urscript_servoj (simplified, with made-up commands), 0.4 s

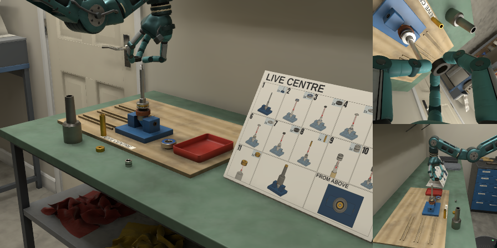R joints 5 51 63 -8 -112 -112, 604 13 261, -13 51 -85, -21 82 53, 27, tips 0 -14 136, 21 12 152, -23 14 154. Torso joints 829. Camera -484 -966 552, 76 56 -32, 59 -80 -1
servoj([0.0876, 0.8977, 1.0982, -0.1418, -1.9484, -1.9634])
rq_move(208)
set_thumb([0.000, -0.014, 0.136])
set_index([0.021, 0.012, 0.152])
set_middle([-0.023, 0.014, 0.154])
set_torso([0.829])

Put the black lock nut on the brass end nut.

servoj([0.0771, 0.6377, 1.3319, -0.1402, -1.9143, -2.0069])
rq_move(233)
set_index([0.010, 0.006, 0.148])
set_middle([-0.012, 0.007, 0.149])
